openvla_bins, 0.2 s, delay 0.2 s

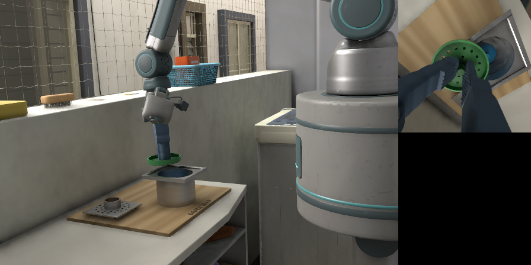R -93 65 1198, 10 99 10, 21 8 -98, 11. Camera 1232, -4 -98 -17

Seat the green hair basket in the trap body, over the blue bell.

134 130 118 128 129 126 0
